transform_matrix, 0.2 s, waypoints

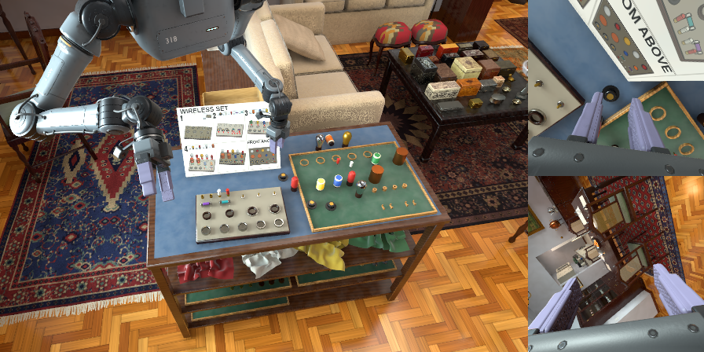R 524 -291 1356, 85 -22 -47, -37 38 -85, 94. L 196 249 969, 1 -4 -100, -34 94 -4, 35. Base. Camera 1114 -352 2030, -57 34 -75, 50 86 0
right matrix: -0.364 -0.371 0.854 0.524 -0.899 0.379 -0.219 -0.291 -0.242 -0.848 -0.471 1.356; gripper: 0.094
left matrix: -0.940 -0.342 0.009 0.196 -0.342 0.939 -0.038 0.249 0.004 -0.038 -0.999 0.969; gripper: 0.035
base: 0.000 0.000 0.000

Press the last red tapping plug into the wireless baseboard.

right matrix: -0.365 -0.370 0.855 0.525 -0.899 0.379 -0.219 -0.291 -0.243 -0.848 -0.471 1.356
left matrix: -0.917 -0.398 0.006 0.218 -0.398 0.917 -0.020 0.297 0.003 -0.021 -1.000 0.958; gripper: 0.029
